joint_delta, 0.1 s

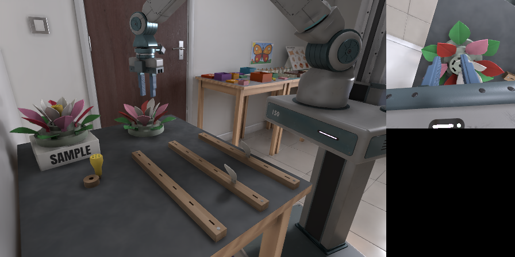R joints 11 47 -30 86 26 55 87, 561 -294 903, -1 0 -100, -69 72 0, 33. Torso joints 513. Base. Camera 700 497 1080, -35 -86 -37, -93 36 2

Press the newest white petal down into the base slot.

R500500500499500500500500 B500500500
